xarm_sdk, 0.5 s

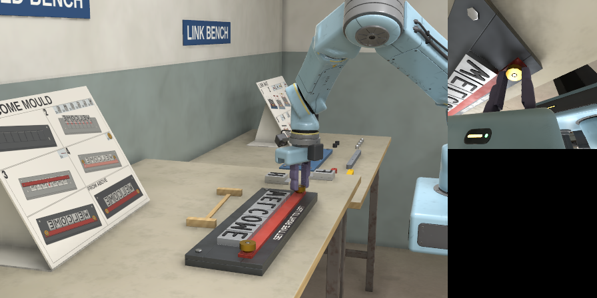R 424 70 47, 1 0 -100, -47 -89 -1, 25. Camera 148 1358 383, 34 -92 -19, -94 -34 0
arm.set_servo_cartesian([424.3, 70.1, 47.3, -179.6, -0.1, -27.7])
arm.set_gripper_position(297)

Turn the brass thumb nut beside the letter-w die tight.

arm.set_servo_cartesian([424.2, 70.4, 47.4, -179.8, -0.3, -28.2])
arm.set_gripper_position(474)
